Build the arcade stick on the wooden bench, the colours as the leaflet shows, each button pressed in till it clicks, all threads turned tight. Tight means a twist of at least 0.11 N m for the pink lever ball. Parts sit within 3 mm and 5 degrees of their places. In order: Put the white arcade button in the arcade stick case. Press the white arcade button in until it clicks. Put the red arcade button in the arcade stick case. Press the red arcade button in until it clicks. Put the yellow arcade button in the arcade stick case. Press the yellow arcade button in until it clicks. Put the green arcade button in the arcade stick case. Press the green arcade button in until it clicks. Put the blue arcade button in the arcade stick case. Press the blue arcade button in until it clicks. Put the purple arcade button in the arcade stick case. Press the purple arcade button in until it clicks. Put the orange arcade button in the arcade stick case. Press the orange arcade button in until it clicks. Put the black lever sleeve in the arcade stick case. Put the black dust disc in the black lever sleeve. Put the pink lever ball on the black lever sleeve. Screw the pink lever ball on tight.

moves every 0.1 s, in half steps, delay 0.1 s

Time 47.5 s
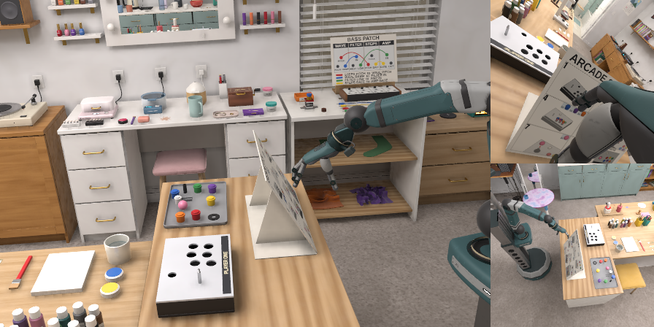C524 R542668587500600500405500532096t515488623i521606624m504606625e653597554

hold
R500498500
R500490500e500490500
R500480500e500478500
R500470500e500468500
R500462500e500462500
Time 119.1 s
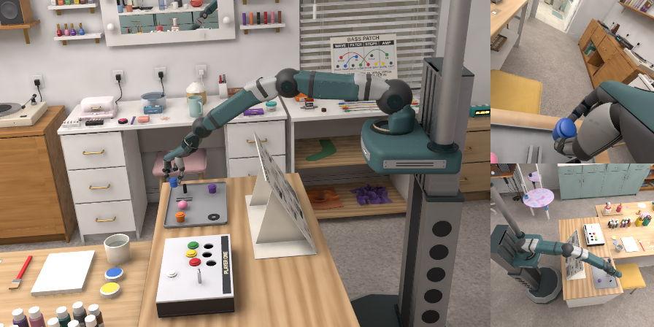C524 R422703681493598484410500543017t515524625i515568625m507544563e530611663

R521492434500490500500
R530488410500486500500
R535490398500486500500
R534490393500484500500
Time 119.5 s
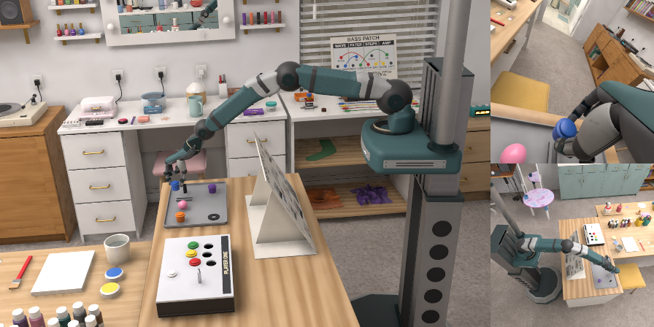C524 R426702669493599484407500538017t515524625i515568625m507545562e530603658

R536488392499484498500
R535488391499484498500
R535490391499484498500
R535490391500482500500
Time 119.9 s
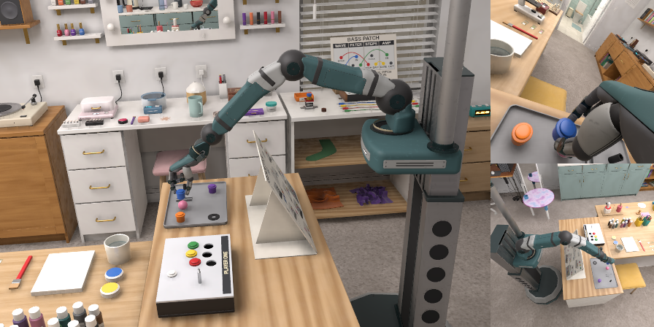C524 R433700647495599483404500527017t515524625i515568625m507545562e532592648

R535488391500482500500
R535488391499482498500
R534490389499482498500
R534490389500482500500
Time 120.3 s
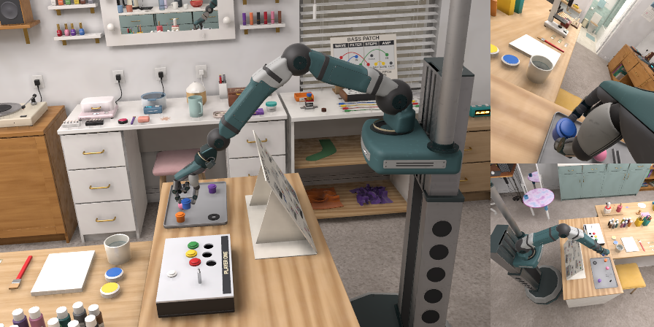C524 R441698624497599483401500514017t515524625i515568625m507545562e535586638

R537490390500482500500
R537488390500482500500
R537488390499482498500
R537490390499480498500
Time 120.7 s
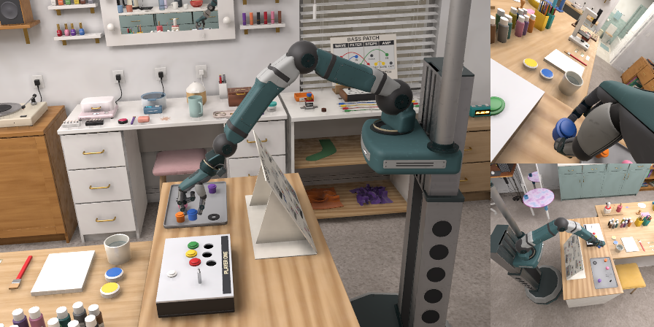C524 R448695602500599483400500500017t515524625i515568625m507545562e539582628

R537490390500480500500
R537488390500480500500
R536488388500482500500
R537492390499482498500
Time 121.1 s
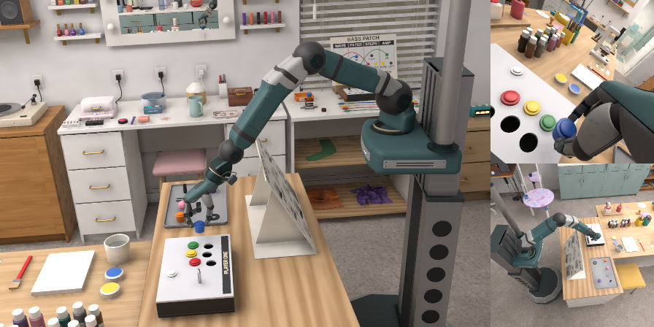C524 R456693579502599483401500486017t515524625i515568625m507545562e542581618

R536498392500482500500
R531514407500484500500
R524530427498488501500
R515534459
